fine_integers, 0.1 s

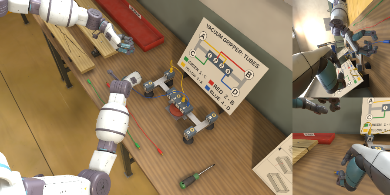R 767 183 39, 2 57 -82, 100 -5 -1, 9, tips 24 37 134, 26 79 135, 9 54 93. L 847 222 233, 80 -42 -42, 42 90 -11, 9, tips 24 -37 133, 26 -79 135, 9 -55 93. Camera 321 -635 1229, 32 46 -83, 82 -57 0
76685,18252,3890,-19217,-18283,-5969,938,2358,3700,13371,2598,7937,13542,852,5420,9259,84651,22171,23282,3672,19873,-3851,935,2350,-3724,13267,2606,-7939,13508,886,-5461,9265

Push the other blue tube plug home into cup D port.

76696,17245,2088,-19214,-18006,-6099,974,2359,3699,13371,2639,7919,13560,851,5358,9218,84676,21978,23296,3683,19876,-3842,905,2318,-3694,13270,2605,-7936,13502,887,-5471,9232
